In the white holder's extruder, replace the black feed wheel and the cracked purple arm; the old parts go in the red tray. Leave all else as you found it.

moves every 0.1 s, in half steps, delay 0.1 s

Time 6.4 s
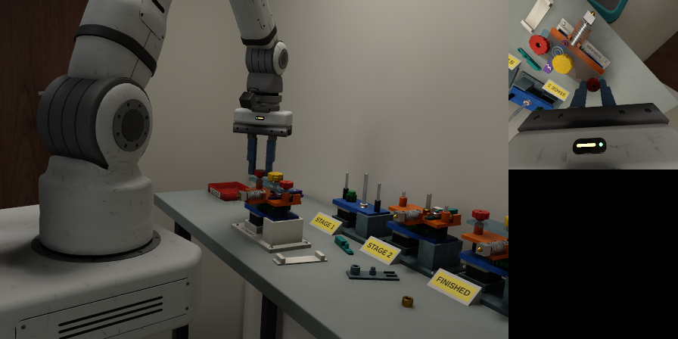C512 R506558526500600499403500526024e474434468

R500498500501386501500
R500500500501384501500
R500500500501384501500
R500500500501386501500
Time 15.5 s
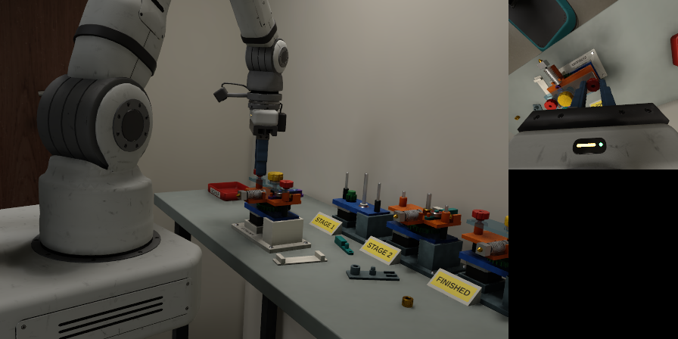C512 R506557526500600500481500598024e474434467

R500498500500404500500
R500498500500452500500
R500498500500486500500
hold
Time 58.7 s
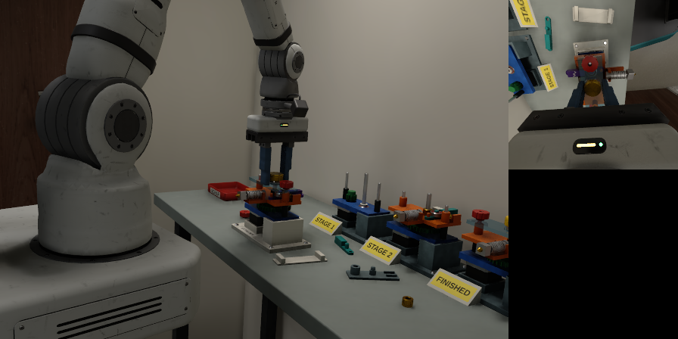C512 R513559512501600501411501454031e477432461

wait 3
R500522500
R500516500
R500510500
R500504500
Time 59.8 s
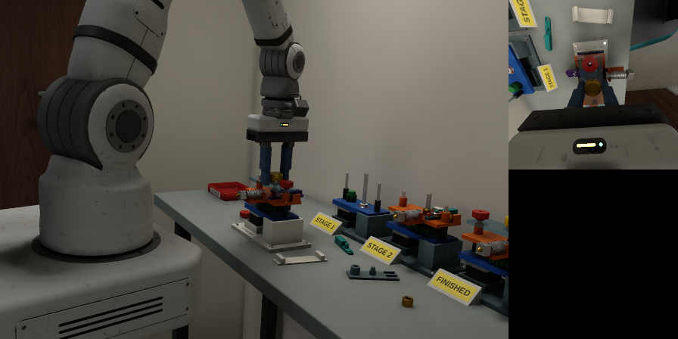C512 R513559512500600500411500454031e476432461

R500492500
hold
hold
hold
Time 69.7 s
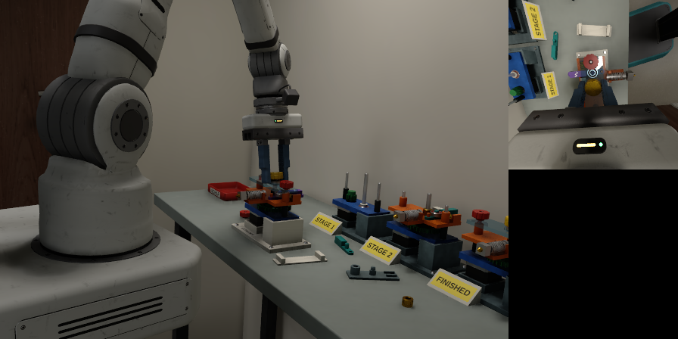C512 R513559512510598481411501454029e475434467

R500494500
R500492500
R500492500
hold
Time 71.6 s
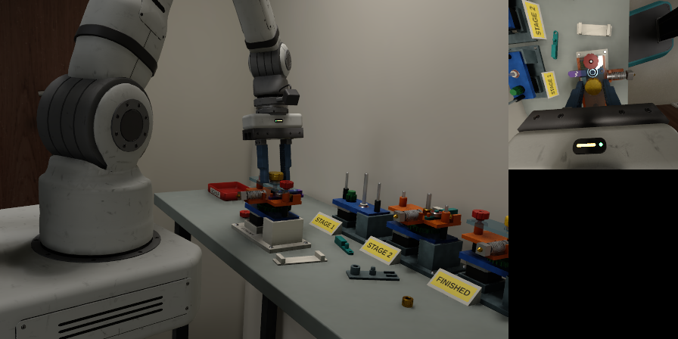C512 R513558512509598483411501454036e475434466

R500492500519500512500
R500496503518500510500
R500496500513500507500
R500498500507500504500
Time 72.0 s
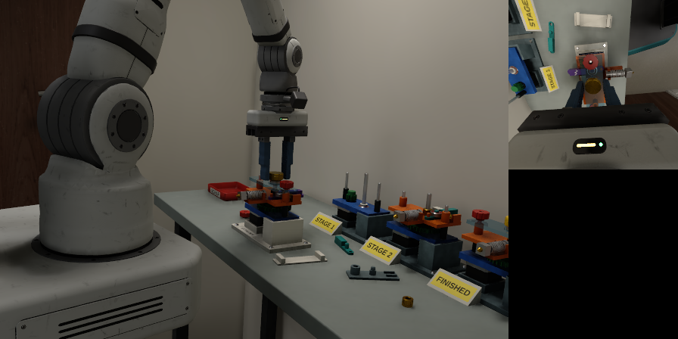C512 R513557512502600497411500454036e475431461

hold
hold
R499500501500500500464
hold
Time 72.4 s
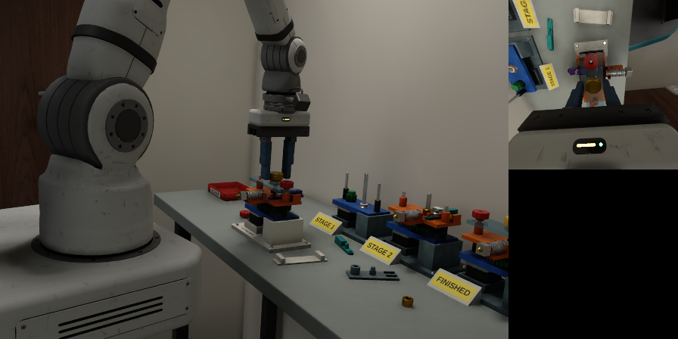C512 R513556512500600500411500454036e476431460

R500500500
hold
hold
R500498500
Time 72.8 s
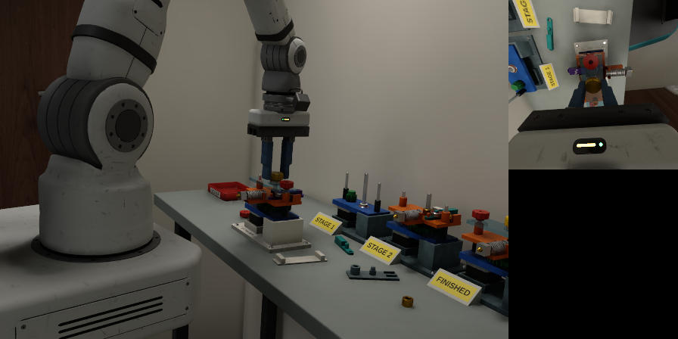C512 R513556512500600500411500454028e476431460

R500496500
R500494500
R499494499
R499494499
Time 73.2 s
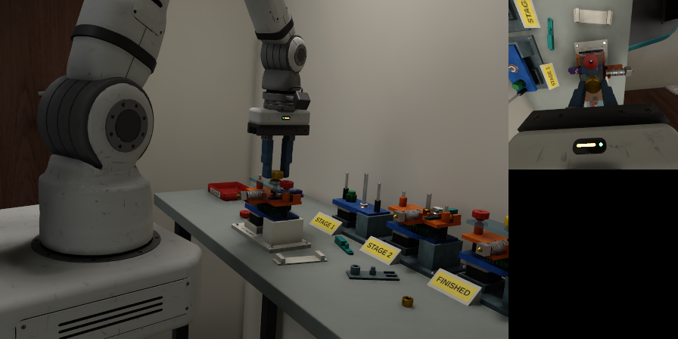C512 R513556512500600500411500454028e475431460

hold
R500498500
hold
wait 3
R500484500
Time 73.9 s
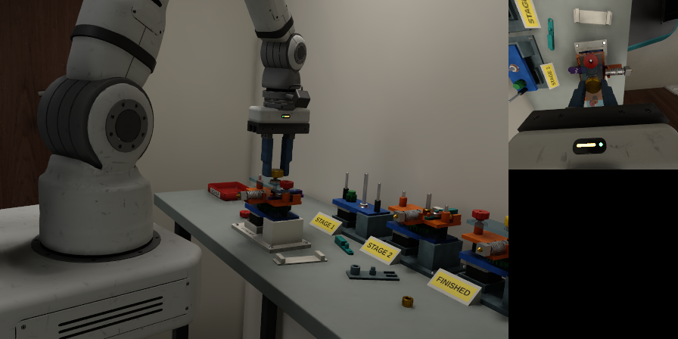C512 R513555512500600500411500454028e475431459

R500466500
R500448500
R500440500
R500434500
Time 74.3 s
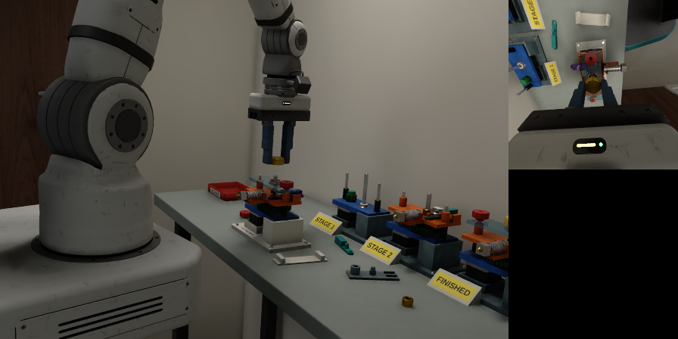C512 R513547512500600500411500454028e473429456

R503436494
R521446472500502500500
R543462446500506500500
R560488424500510500500
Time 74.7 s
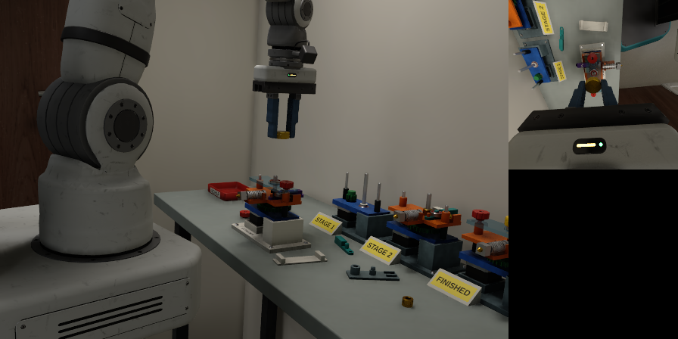C512 R516535508500600500411500455028e468426448

R566512413500510500500
R565538414500510500500
R562558420499510499500
R560570421499510499500
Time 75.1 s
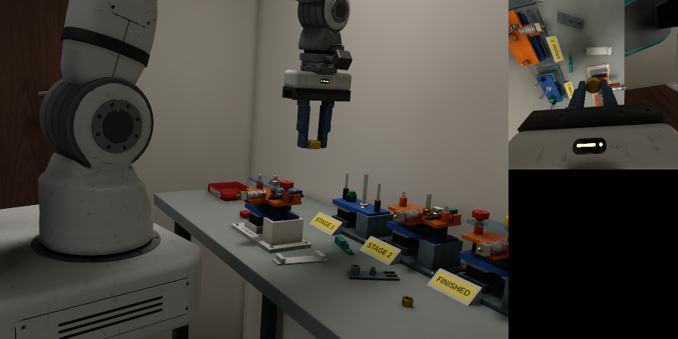C512 R529539491499600501408500462028e471425443

R560572424499510499500
R557570424499508499500
R553568431499508499500
R540562446500506500500
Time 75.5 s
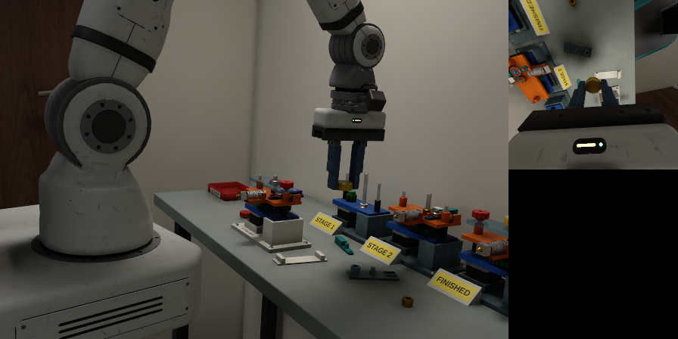C512 R542553475500600500405500468028e483429444

R526552464500504500500
R512530483
R503510494
hold
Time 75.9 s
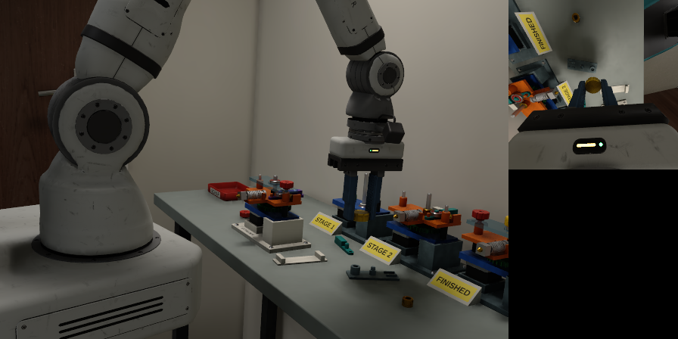C512 R547562469499600500405500470028e492433444

hold
R483516497500506500500
R466536491500514500500
R447556484500522500500
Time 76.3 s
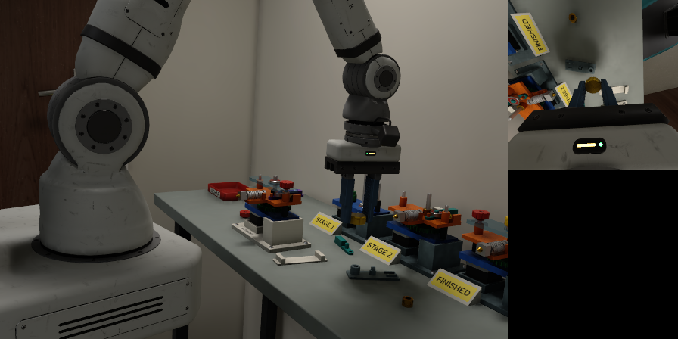C512 R544565468500600500404500473028e492433444

R438566481500526500500
R442570483499522499500
R458566487500516500500
R478554494500510500500
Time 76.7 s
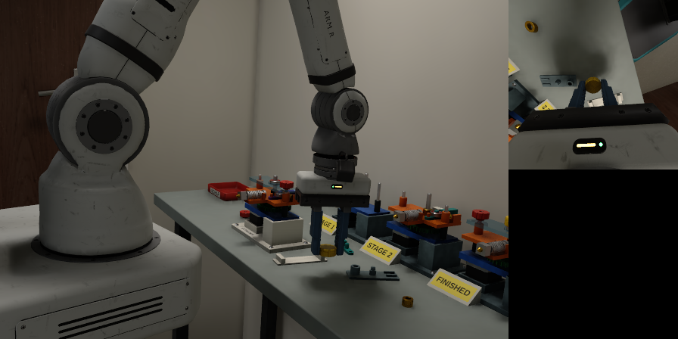C512 R533578465500600500401500489028e496435447

R492542497
R499526499
R500516500
hold
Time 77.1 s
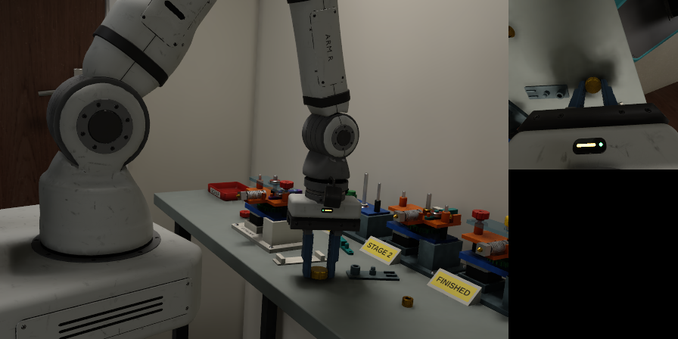C512 R531586464500600500400500492028e503440450

hold
hold
R500500500500500500514
hold
hold
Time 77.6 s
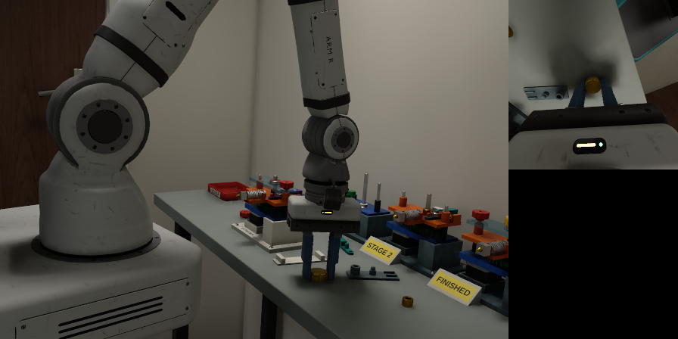C512 R531587464500600500400500492028e504441451

hold
R499486501
R497462506500502500500
R492440521500510500500
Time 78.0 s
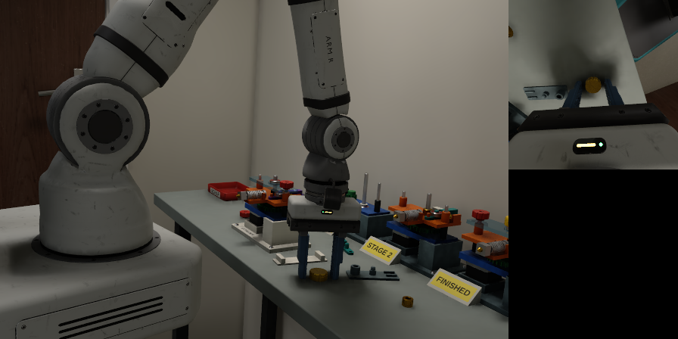C512 R531586464500600500400500492042e503440450

R486424543500520500500
R480418566499528501492
R475418579499534501500
R474420583500536500500
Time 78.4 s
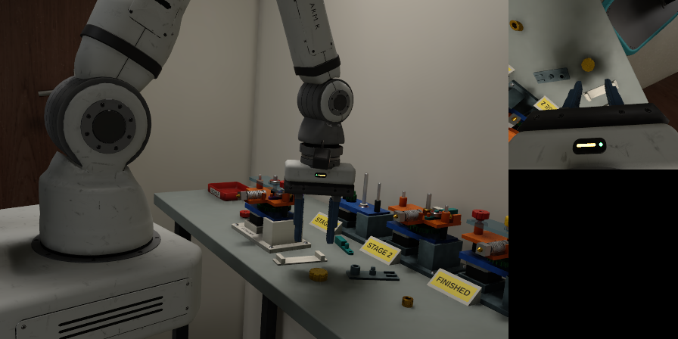C512 R528571472500600500400500505042e489432449

R474420583500536500500
R472420584500538500500
R472422587500538500500
R475450576500534500500
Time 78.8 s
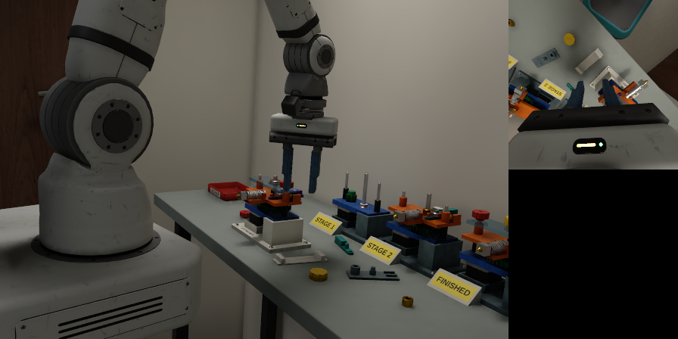C512 R522554490500600499405500531034e476427448

R482498553501526501500
R491536531501516501500
R497548514
R497540503
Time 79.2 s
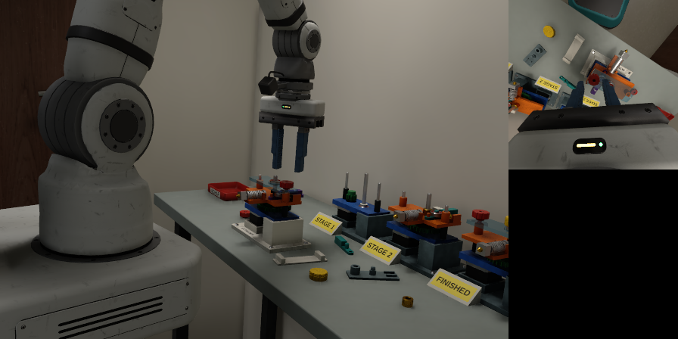C512 R518551502500600500413500549034e474428452

R499528499
R501516499500500500466
hold
R500500500
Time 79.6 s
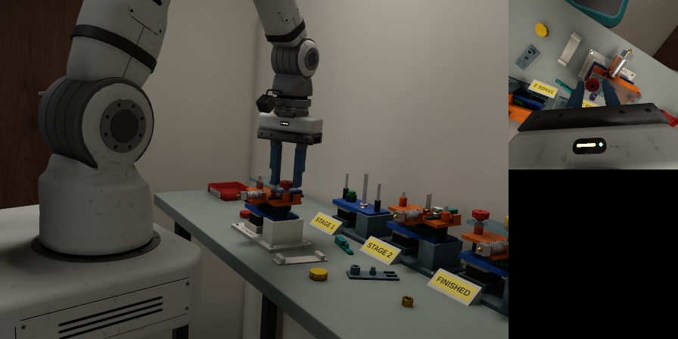C512 R518558502500600500413500549034e477430456

hold
hold
hold
hold
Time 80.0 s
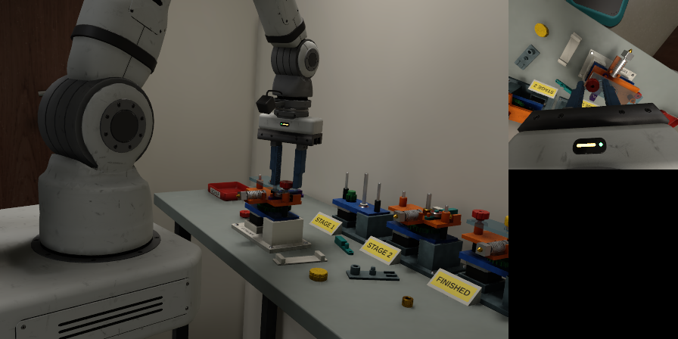C512 R518558502500600500413500549032e477430456

hold
hold
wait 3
R500500500500452500500
R500500500501406501500
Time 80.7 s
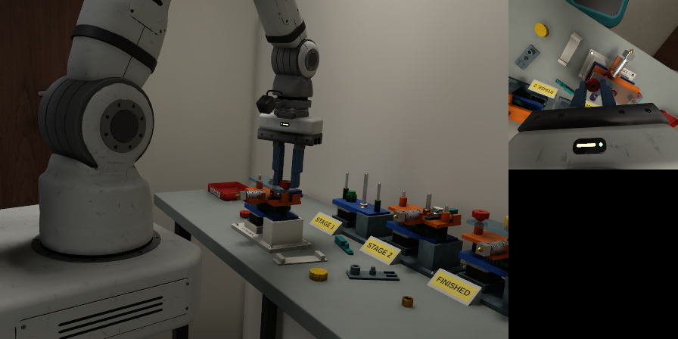C512 R518558502500600500413500549025e477430456

R500500500501386501500
R500500500501386501500
R500500500501384501500
R500500500501384501500
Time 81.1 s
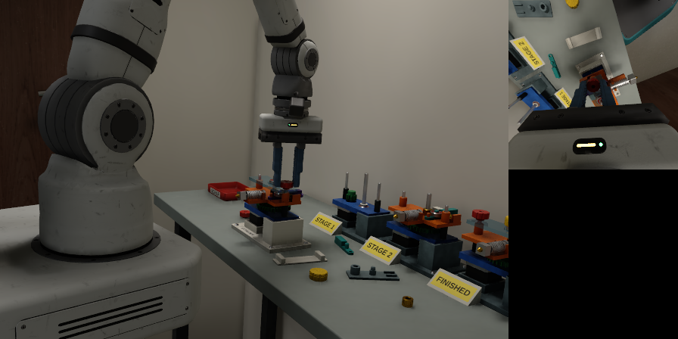C512 R518558502500600499403500477025e477430456

R500500500501384501500
R500500500501386501500
R500500500500386503500
R500500500500384503500
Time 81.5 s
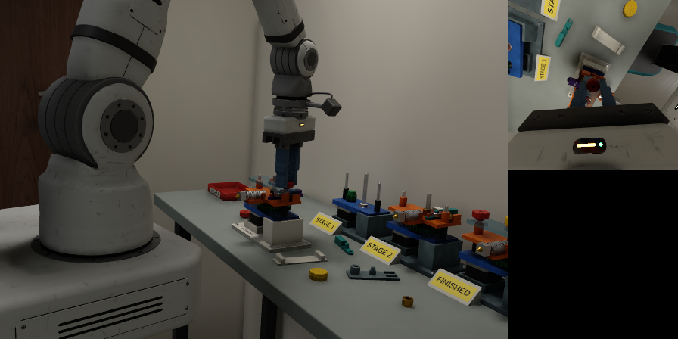C512 R518558502501600500452500412025e477430456

R500500500501384501500
R500500500501384501500
R500500500501384501500
R499500501500384503500
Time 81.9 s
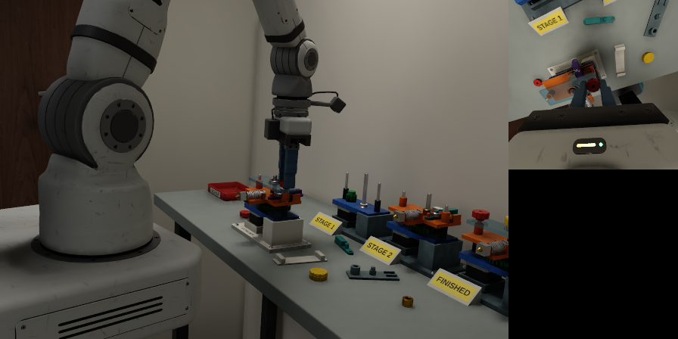C512 R518558502501600500533500406025e477430456

R499500501501386501500
R499500501501386501500
R500500500501384501500
R500500500500384503500
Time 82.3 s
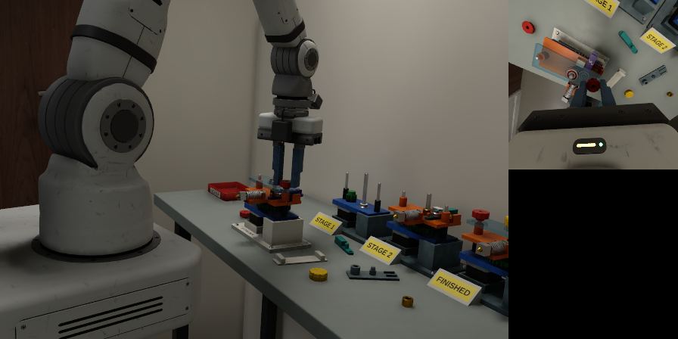C512 R518558502500600500592500461025e477430456

R500500500501384501500
R499500501501384501500
R499500501500384500500
R499500501500384500500
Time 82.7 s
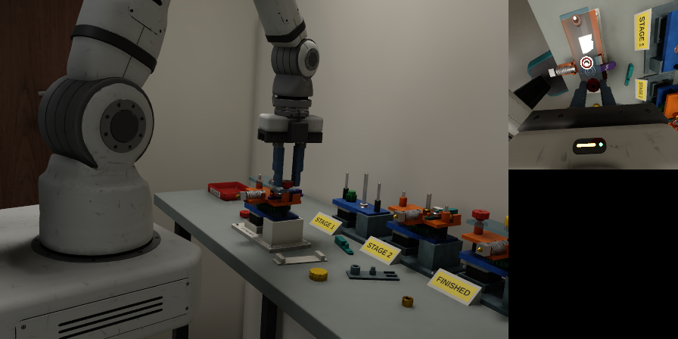C512 R518558502500600500591500543025e477430456

R499500499501386501500
R500500500500386503500
R500500500499384501500
R499500499500384500500
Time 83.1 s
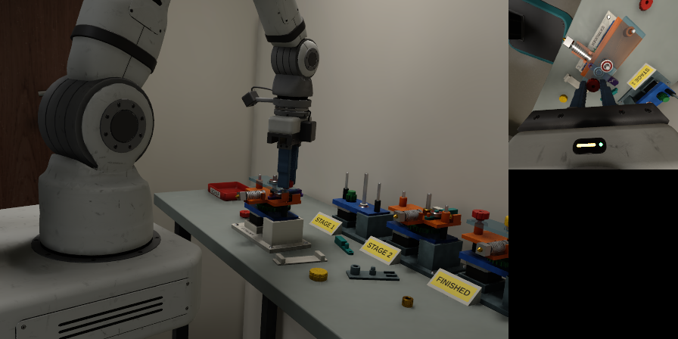C512 R518558502500600500530500596025e477430456

R499500499500384500500
R500500500499392501500
R500498500499430501500
hold
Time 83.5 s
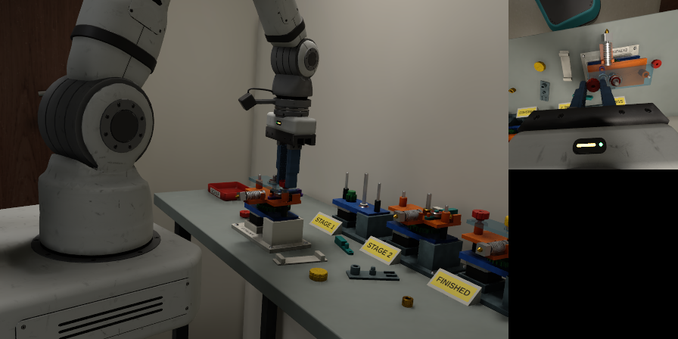C512 R518558503500600500450500587025e477430456

hold
hold
R500500500500500500510
R500500500500500500507
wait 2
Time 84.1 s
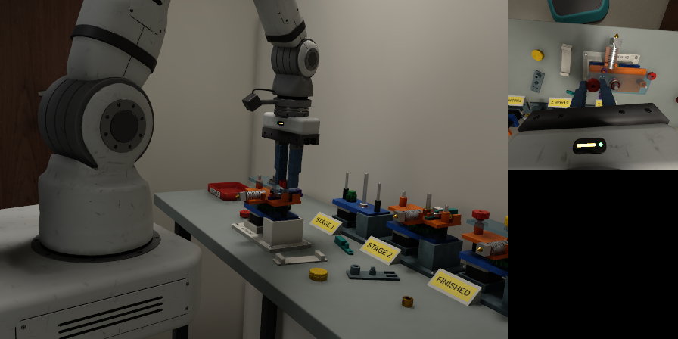C512 R518558502500600500440500580025e477430456

hold
hold
R499500499500526500500
R500500500499574499500
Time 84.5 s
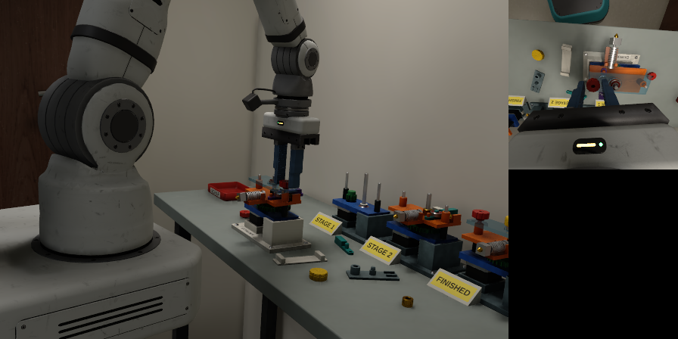C512 R518558503500600500442500581032e477430456

R500498500499610499500
R500498500500622500500
R499500499500624500500
R500500500499624499500
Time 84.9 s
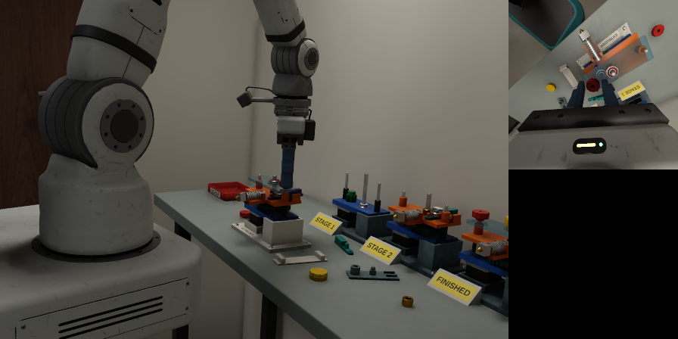C512 R518557502500600500515500599032e477430456

R500500500497622500500
R500500500500622500500
R500500500500624500500
R500500500499624499500
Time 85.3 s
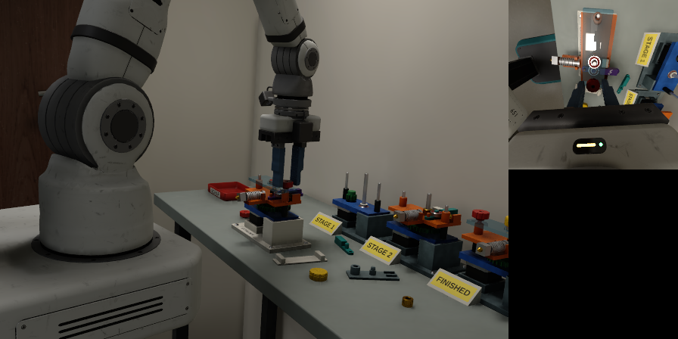C512 R518558502500600500586500550032e477430456

R500500500499624499500
R500500500499622499500
R500498500500622500500
R500500500500624500500
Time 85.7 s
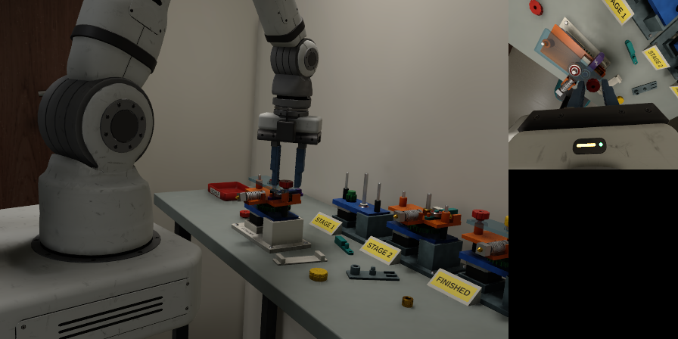C512 R518558502500600500593500464032e477430456

R500500500500624500500
R500500500499624499500
R500498500499624499500
R500500500500622500500
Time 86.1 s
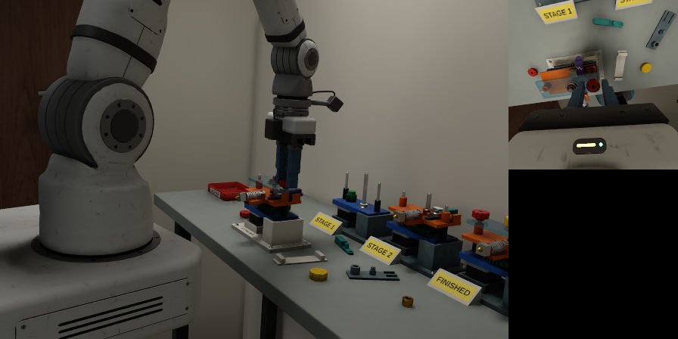C512 R518558503500600500530500405032e477430456

R500500500500622500500
R499500499500624500500
R500498500499624499500
R500498500499624499500
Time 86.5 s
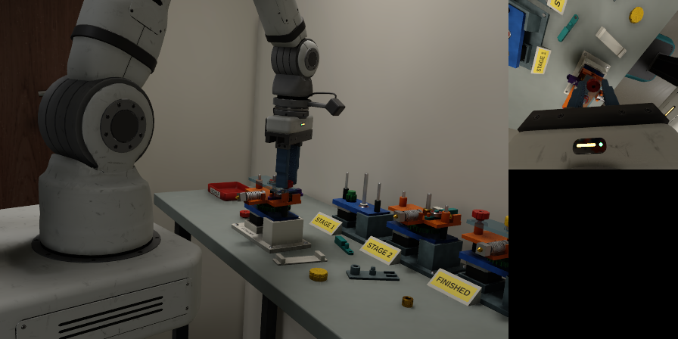C512 R518558502500600500444500417032e477430456

R500500500500596500468
R500500500500548500500
R500500500500514500500
hold
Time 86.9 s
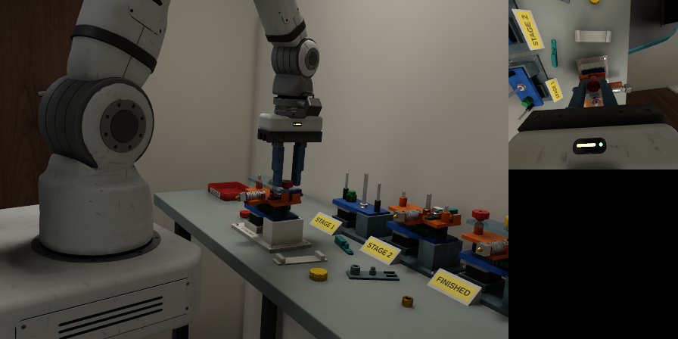C512 R518557502500600500409500458026e477430456

hold
hold
R500500500500472500500
R500500500500426500500
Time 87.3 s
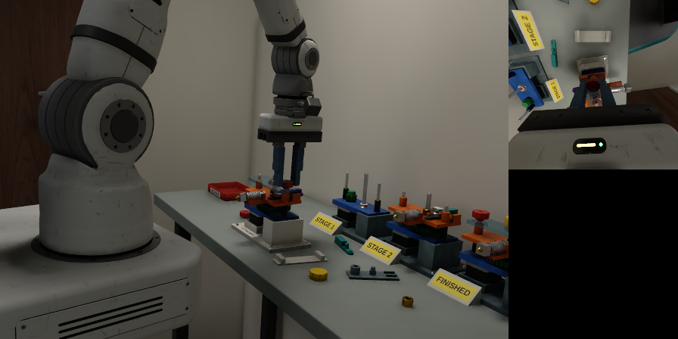C512 R518557502500600500410500457025e477430456

R500500500501390501500
R500500500501378501500
R500500500501376501500
R499500501501376501500
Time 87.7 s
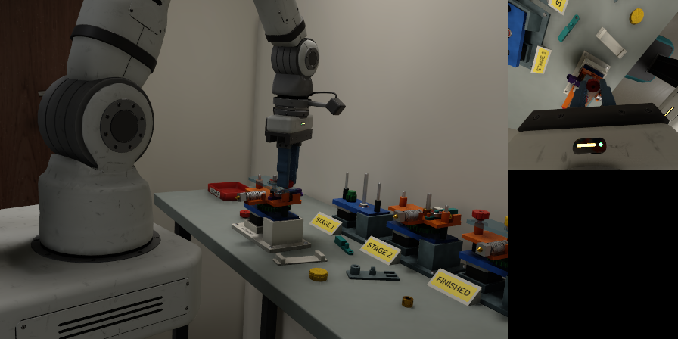C512 R518557502500600500466500406025e477430456

R500500500501378501500
R499500499501378501500
R499500499501376501500
R499500499501376501500
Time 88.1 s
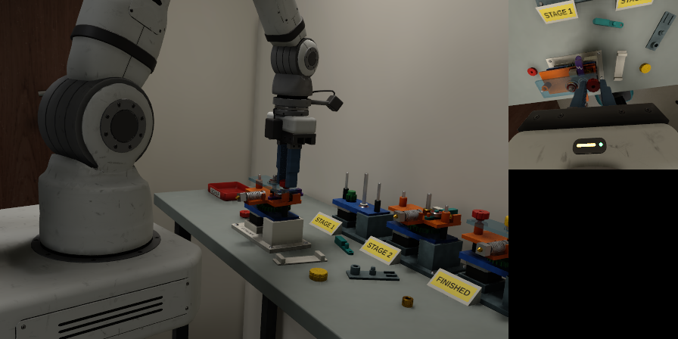C512 R518557502501600500552500414025e477430456

R499500501500376503500
R499500501500376503500
R500500500500376503500
R499500499503378503500
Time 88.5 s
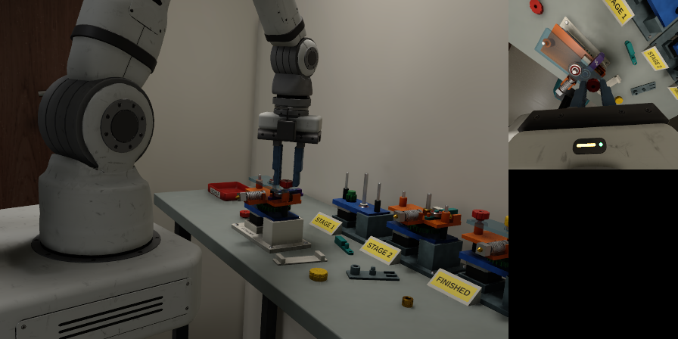C512 R518557503501600499599499487025e477430456

R499500499501378501500
R499500499500376503500
R499500501500376503500
R500500500500376503500
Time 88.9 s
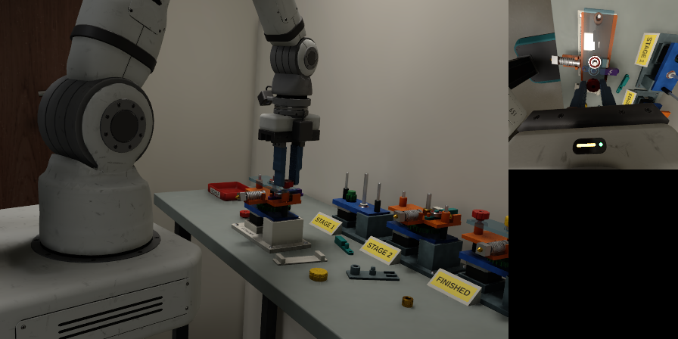C512 R518557502500600500572500569025e477430456

R499500499501376501500
R499500499501378501500
R500500500499378501500
R500500500499376501500
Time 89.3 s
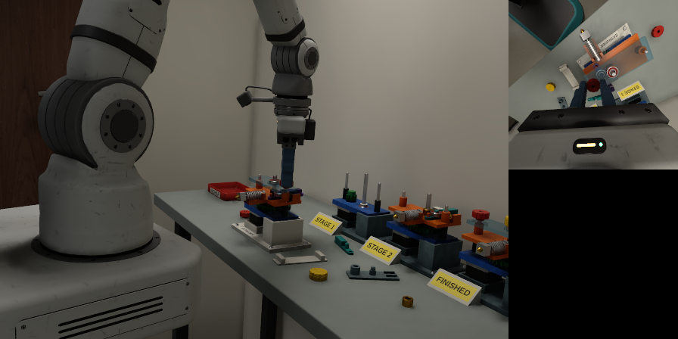C512 R518557502500600501492499600025e477430455

R500500500500402500500
R500500500500450500500
hold
hold
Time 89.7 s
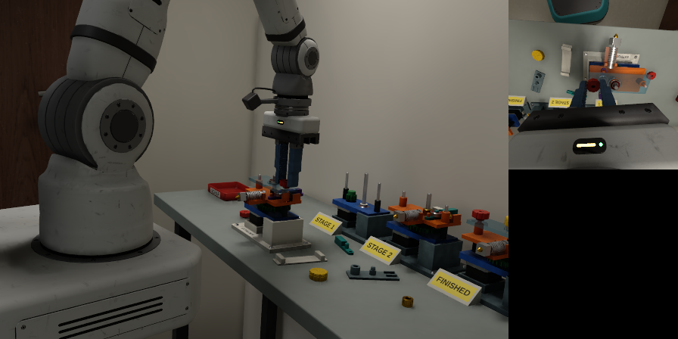C512 R518557502500600500440500580025e477430455

hold
R500500500499500499510
R500500500499500499507
hold
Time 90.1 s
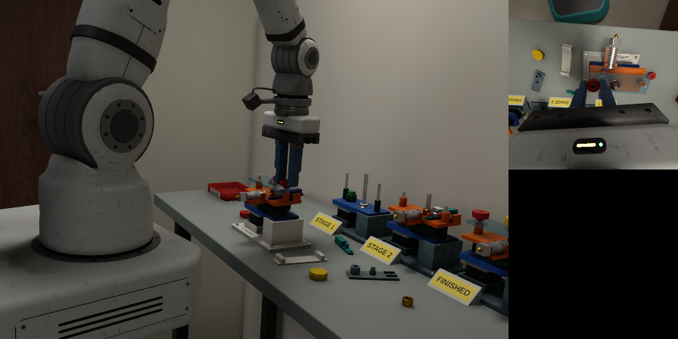C512 R518557502500600500440500580027e477430455

R500500500499500501500
R500500500499526501500
R500500500500574500500
R500500500499610499500
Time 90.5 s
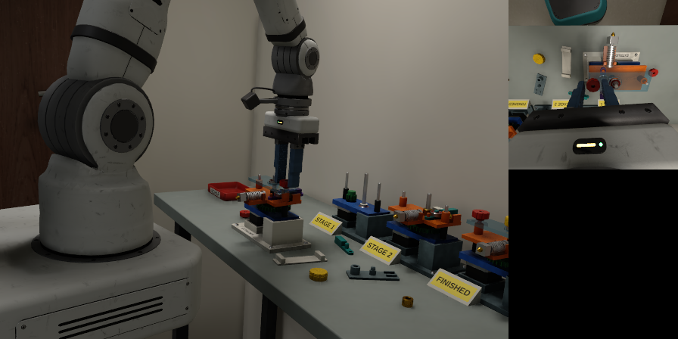C512 R518557503500600500452500587032e477430456

R499500499499622499500
R500500500499624499500
R500498500499624499500
R500498500500624500500
